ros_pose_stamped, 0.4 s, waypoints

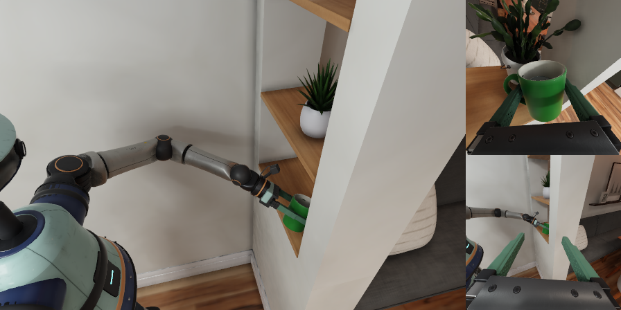R 436 -342 342, 40 90 -16, 90 -42 -11, 80. L 684 119 97, 75 -50 -44, -36 -86 37, 78. Camera 384 -363 800, 14 75 -65, 98 -21 -4
right_pose: {position: {x: 0.4362, y: -0.3424, z: 0.3421}, orientation: {x: -0.661, y: -0.380, z: -0.522, w: 0.383}}
right_gripper: {position: 0.0800}
left_pose: {position: {x: 0.6842, y: 0.1186, z: 0.0971}, orientation: {x: 0.844, y: -0.072, z: 0.464, w: 0.257}}
left_gripper: {position: 0.0781}

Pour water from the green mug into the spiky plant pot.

right_pose: {position: {x: 0.4355, y: -0.3422, z: 0.3426}, orientation: {x: -0.660, y: -0.380, z: -0.522, w: 0.383}}
left_pose: {position: {x: 0.6897, y: 0.0994, z: 0.1084}, orientation: {x: 0.858, y: -0.051, z: 0.432, w: 0.273}}
left_gripper: {position: 0.0550}
